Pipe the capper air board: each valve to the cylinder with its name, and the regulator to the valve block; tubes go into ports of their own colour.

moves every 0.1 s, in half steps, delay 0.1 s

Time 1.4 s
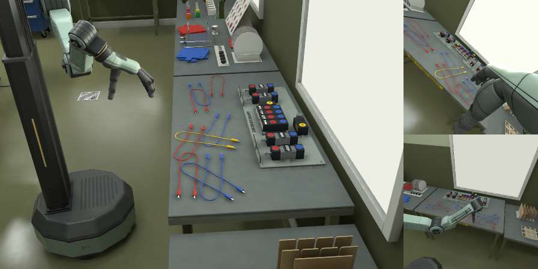C531 R432650580500600500597500523115t519487648i527625649m505626650r484626645e373640632

hold
Rm500498500
Ri497500500m500477498r500488501
Ri495500500m501448482r500451492
Ri493500499m502436455r502430465
Rm502455450r503442438
Rm502481465r503474446
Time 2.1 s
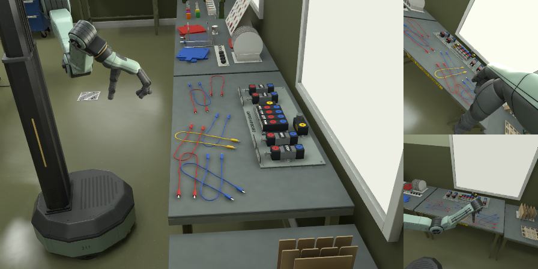C531 R432650580500600500597500523086t519487647i521622649m506562618r484562623e373640632

Rm501496487r501495471
Rm500498492r500500491
Ri500501500m500500494
R509506513t500503501i500497500m500500496
R523514536496500497500t500507501i500493500
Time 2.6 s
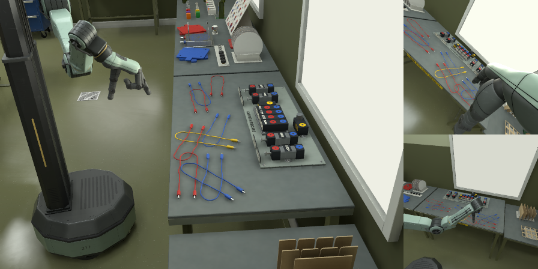C531 R432650580500600500597500523080t520487647i520621650m508552591r486549580e373640632

R540524560495496496500t500510501i500491500
R553532583495490494500t500511500i500491500
R559538593495484494500t500510500i500490500
R557538594495482494500t500510500i500490498
R557538594496480493500t500510500i500489492
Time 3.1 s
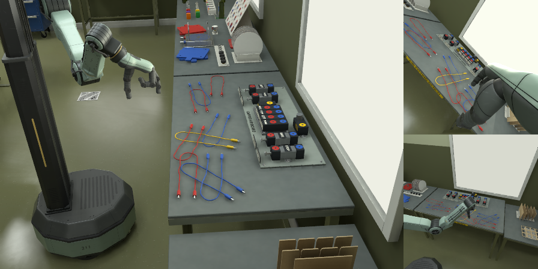C531 R444657597505600496595497530060t520501649i520607650m508553590r486549580e378654643

R555538595496476493500t500510495i501490486
R552536597496474493500t501511488i502491484
R550536598496474493500t501510484i502492489
R548536599495474494500t501507486i501491495
R545536601495472494500t501507491i501491499
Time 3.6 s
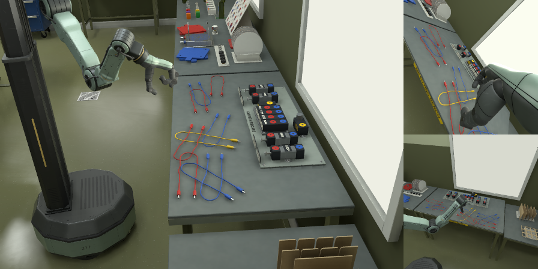C531 R459668623512599492586493550033t521519638i522589632m508553590r486549580e385667658

R543536602496470493500t501508496i501494500
R540536601497470495500t501510498
R538534602498470496500t500501500i501496498m500500499
R538534604496470497500t501509496i502487494m500500496r500500497
R536534605496468497500t500499500i499500500m500499500r500500501
